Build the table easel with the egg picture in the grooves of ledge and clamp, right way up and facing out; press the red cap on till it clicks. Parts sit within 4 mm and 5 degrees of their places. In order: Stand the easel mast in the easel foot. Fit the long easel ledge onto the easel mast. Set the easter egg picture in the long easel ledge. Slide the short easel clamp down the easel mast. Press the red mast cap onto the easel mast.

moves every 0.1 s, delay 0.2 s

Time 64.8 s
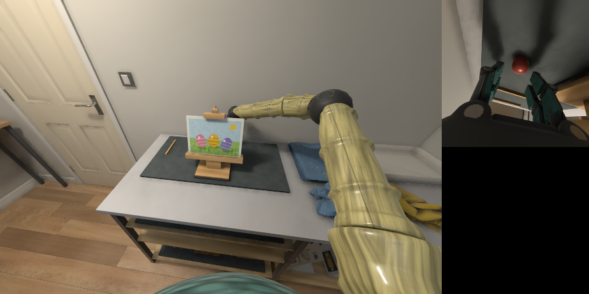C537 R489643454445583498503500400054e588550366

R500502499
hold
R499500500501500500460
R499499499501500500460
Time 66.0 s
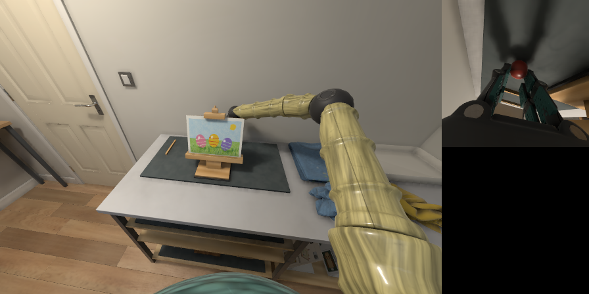C537 R489639454444583499503501400028e588547365

R500486500
R500493500
hold
hold
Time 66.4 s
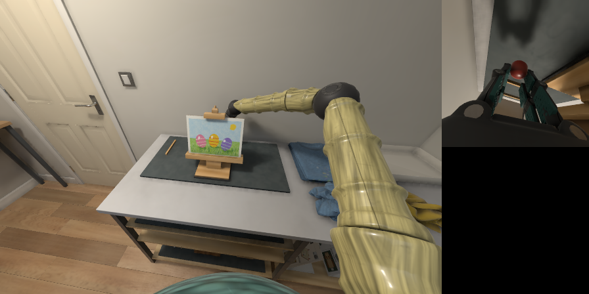C537 R489632454445583499503501400028e589544363

R500488498499502500500
R500474496499504499500e505484493
R500458493499506499500
R500449491498507500500
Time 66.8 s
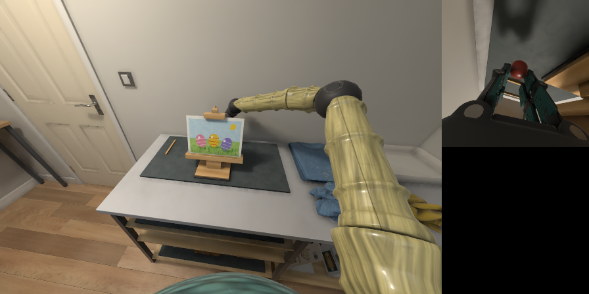C537 R489627453445583500500500400028e590540362

R500444491498508500500
R500445491498508499500
R499445491497509499500
R499445490497509499500
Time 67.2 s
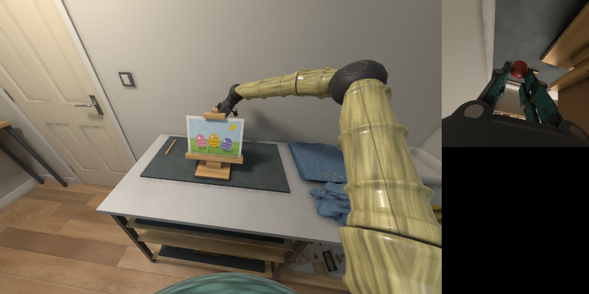C537 R489601449446584505486497401028e592525355

R499445489497510499500
R499446487497510500500
R498447485496511500500e499469478
R498448482495512499500e497468475
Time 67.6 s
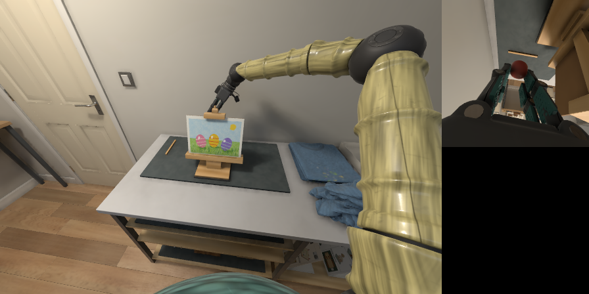C537 R489580445447584509473494404028e592509345

R498452475495514499500e497464470
R498459468494516499500
R501474462493515499500
R504491460493512499500
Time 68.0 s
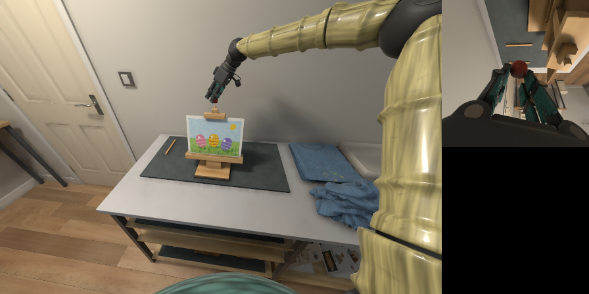C537 R489559434451586514452487413028e591493332

R505501469495508499500
R504503481497505499500
R501503491
hold
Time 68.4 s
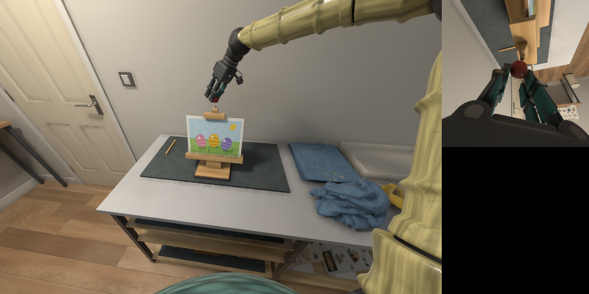C537 R490557421454587515441482422028e593484321

hold
hold
R499503501
R499506502500500499500
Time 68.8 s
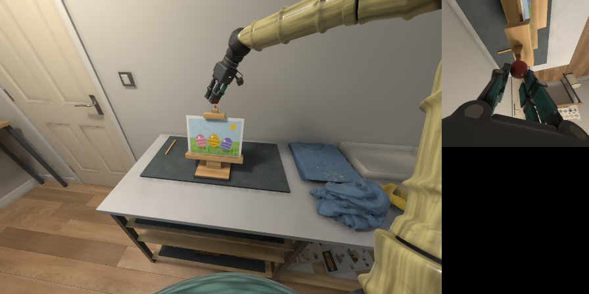C537 R490558420454588514440481422028e593484321

R500508502
R500508500
R499507498
R499506498
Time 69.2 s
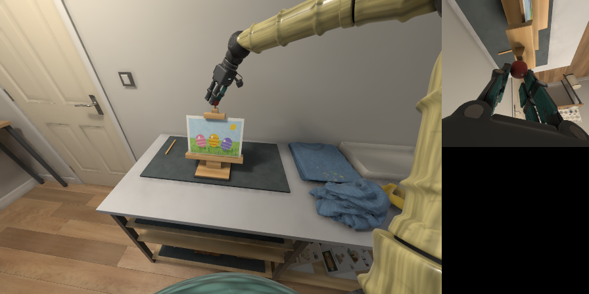C537 R491561421455588514440482422028e592485322

R499506498
R499505498
R500505498
R500507498
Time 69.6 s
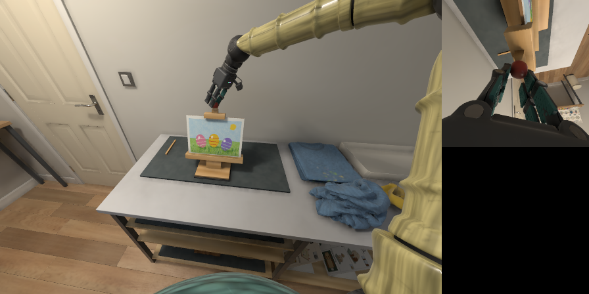C537 R490563420455588515440482422028e592485322

R499508499
R499510499
R499510499
hold
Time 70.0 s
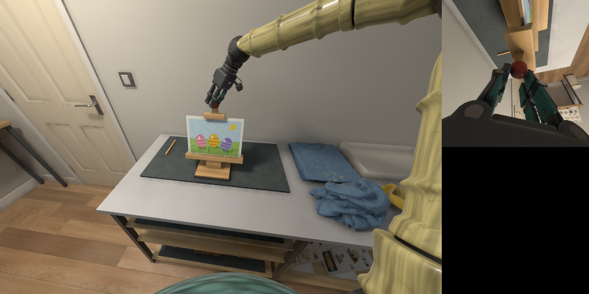C537 R490564420454588514440482422028e593485323

hold
hold
R499509499
R499510499
hold
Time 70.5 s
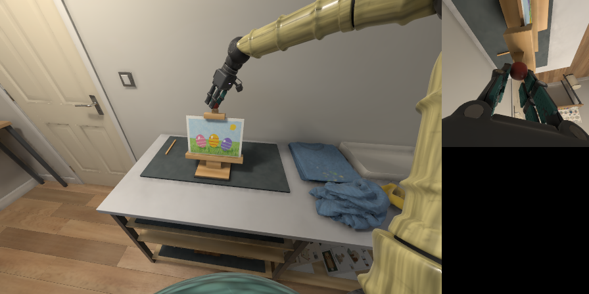C537 R490564420454588514440482422028e593485322

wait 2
R499508500
R499505501
R499502501
R500499501
hold
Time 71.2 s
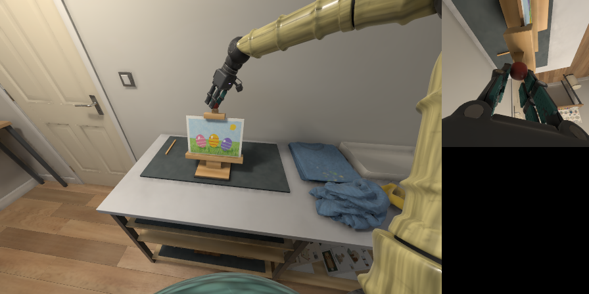C537 R490564420454588514440482422028e593485322

hold
hold
R499500500
R499502500500500499524
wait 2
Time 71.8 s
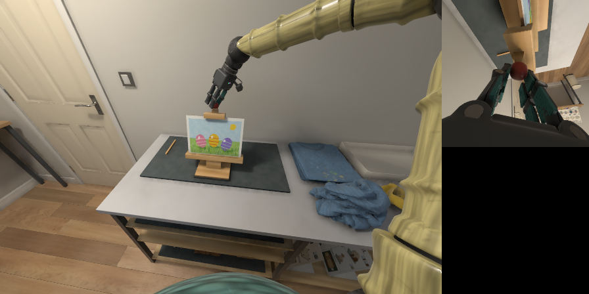C537 R490564420454588514440481422028e592485322

hold
R501498499
R505490498
R509481496
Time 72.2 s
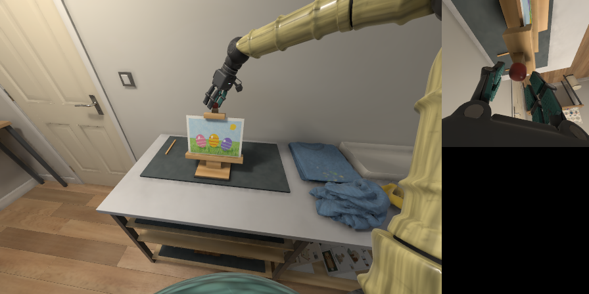C537 R490564420455588514440482422052e592485322

R514471494
R517463494e516495486
R517459494e515495486
R516457495e509493485
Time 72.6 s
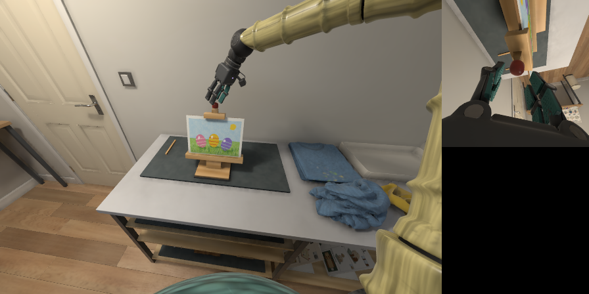C537 R495555418455588514440482422052e597483317

R513456496
R511457496
R508467497
R505480498
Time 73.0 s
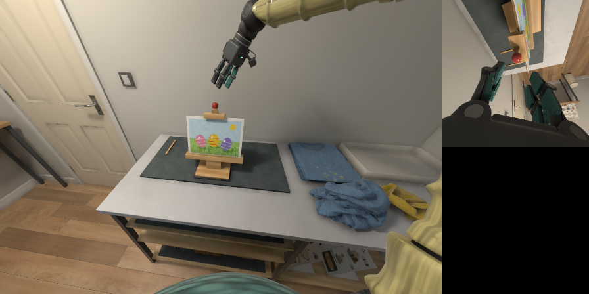C537 R502536416455588514440482422052e600480311

R501492500
R500498500
hold
hold
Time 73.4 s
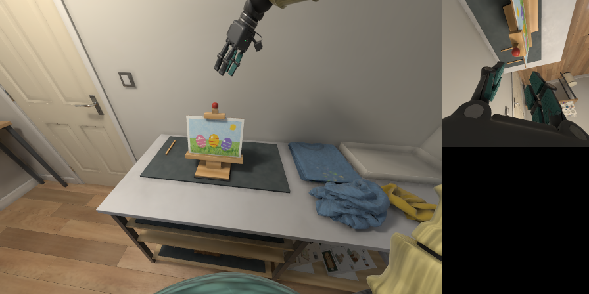C537 R504528416455588514440482422052e600479309

R499500500
hold
hold
hold
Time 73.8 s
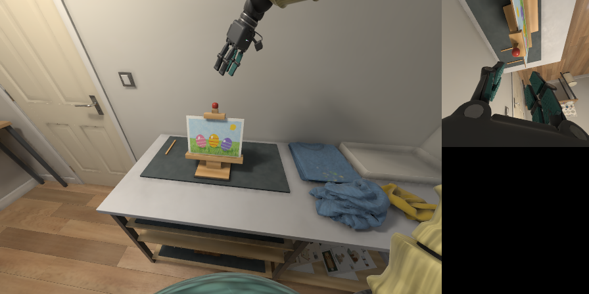C537 R504528415455588514440482422052e600479309

hold
hold
hold
hold
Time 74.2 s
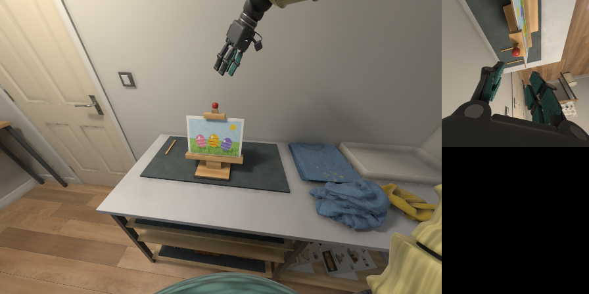C537 R504528415455588514440482422052e600479309

hold
hold
hold
hold
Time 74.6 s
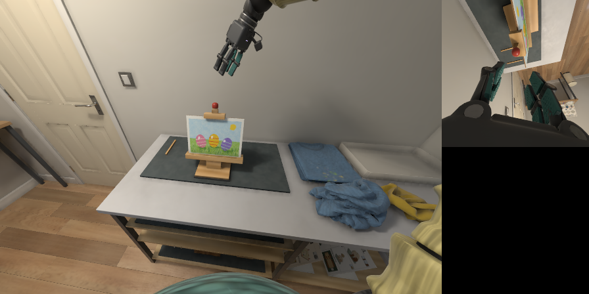C537 R504528415455588514440482422052e600479309

done
